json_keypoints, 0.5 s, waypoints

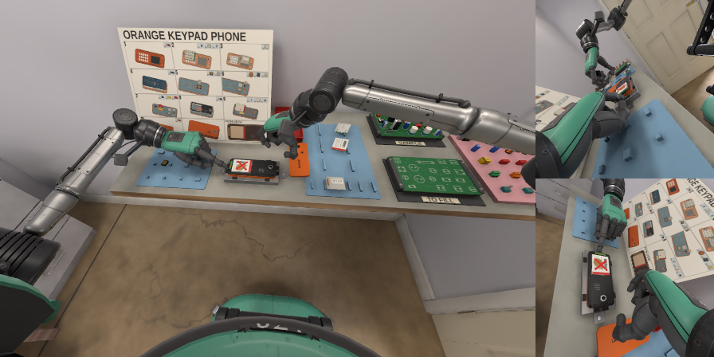R 503 17 52, -3 -5 -100, 56 83 -6, 29, tips 16 17 107, 16 77 107, 6 44 74, -10 40 66, -21 39 60. L 484 218 -5, 1 -42 -91, 1 91 -42, 0, tips 33 -78 94, 29 -112 122, 6 -40 64, -10 -38 59, -22 -37 55. Base. Head 5 46. Camera 133 10 431, 59 6 -80, 8 -100 -1
{"right": {"points": [506.0, 23.7, 171.8, 489.0, -3.0, 53.4, 516.3, 37.5, 50.5], "thumb": [16.1, 16.7, 106.6], "index": [16.0, 77.4, 107.5], "middle": [5.8, 43.9, 74.2], "ring": [-9.9, 40.0, 65.8], "little": [-21.5, 38.8, 59.7]}, "left": {"points": [482.4, 269.2, 103.9, 484.1, 227.3, -8.9, 484.0, 209.2, -0.4], "thumb": [33.1, -77.9, 94.4], "index": [28.9, -112.1, 121.6], "middle": [5.6, -40.0, 64.0], "ring": [-9.9, -37.6, 58.7], "little": [-22.1, -37.2, 54.6]}, "base": [0.0, 0.0, 0.000], "head": [0.084, 0.804]}

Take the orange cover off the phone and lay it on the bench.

{"right": {"points": [494.2, 54.7, 171.5, 470.5, 36.6, 52.7, 510.4, 64.6, 50.5], "thumb": [15.9, 15.7, 106.1], "index": [15.8, 76.9, 107.5], "middle": [5.8, 44.0, 74.1], "ring": [-9.9, 40.0, 65.7], "little": [-21.3, 38.7, 59.8]}, "left": {"points": [482.3, 257.2, 104.0, 484.2, 217.6, -9.7, 484.1, 199.3, -1.6], "thumb": [33.3, -78.5, 94.7], "index": [28.6, -125.6, 111.0], "middle": [5.4, -40.2, 64.3], "ring": [-10.1, -37.8, 58.8], "little": [-21.4, -37.4, 54.7]}}
